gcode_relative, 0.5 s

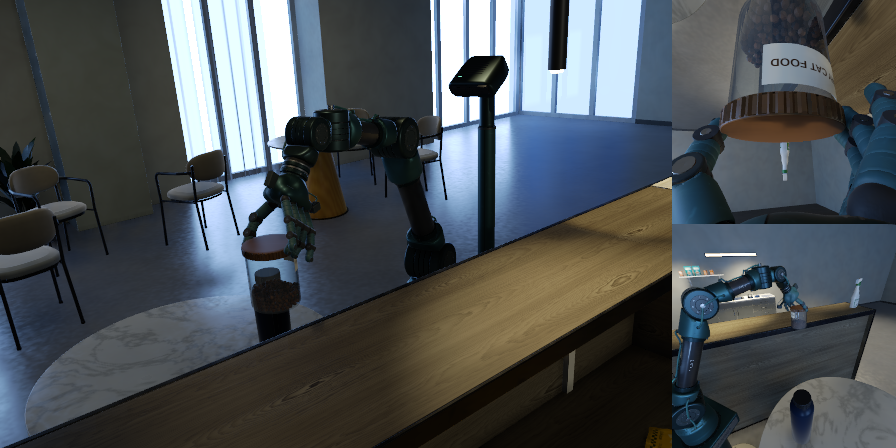R 637 -306 1282, 55 -27 -79, 44 90 1, 102, tips 0 -62 144, 35 78 145, 12 58 147, -12 58 147, -35 86 142. Camera 1666 29 1671, -93 -18 -32, -16 98 -8

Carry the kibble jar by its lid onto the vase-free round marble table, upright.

G91 G1 X-28.9 Y-86.6 Z-77.8 A-0.1 B0.0 C-7.3 S87.2
